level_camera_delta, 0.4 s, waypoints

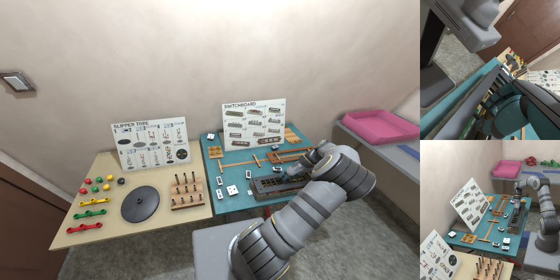R 377 619 359, 0 100 -1, -98 0 -19, 21, tips 12 23 104, 17 56 105, 3 56 105. Base. Head -10 44. Camera 694, 0 69 72, 100 0 0

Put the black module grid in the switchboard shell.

R500504500500499499485t502526490i500482494m501490496 B500500500
